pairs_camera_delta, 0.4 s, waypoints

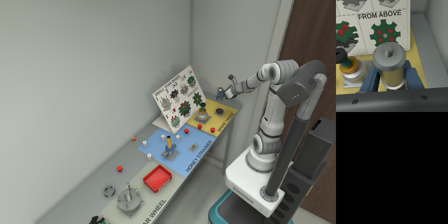R 344 -114 1511, -57 18 80, 62 -54 57, 39. Base. Camera 1912, -6 -76 -65

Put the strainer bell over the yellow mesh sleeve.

position x=-102 y=+38 z=-114 rotation rx=-2.0 ry=-18.1 rz=-15.0 grip=-10 | base forward=+0 left=+0 turn_left=+0.0
